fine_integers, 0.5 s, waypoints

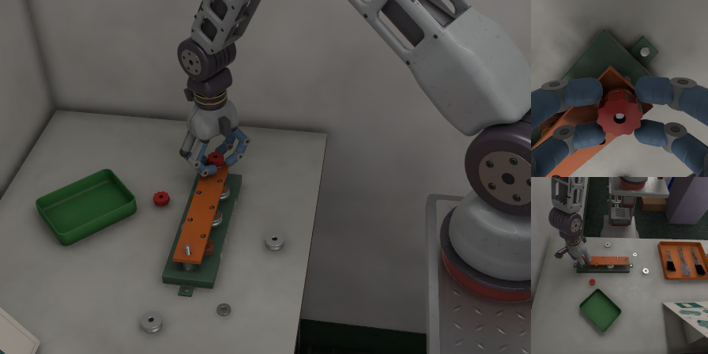R 713 -285 64, 0 0 -100, -71 -70 0, 21, tips 18 -19 130, 18 19 131, -18 19 131, -18 -19 130. Base. Camera 441 735 972, 13 -73 -67, -99 -16 -2
71318,-28539,6350,-28963,12105,68,2142,1825,-1865,13033,1842,1877,13056,-1842,1867,13073,-1842,-1897,13022,0,0,0

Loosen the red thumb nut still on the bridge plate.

71319,-28540,6356,-30577,6873,48,894,1825,-1298,13042,1842,1292,13074,-1842,949,13076,-1842,-985,13025,-22,0,0
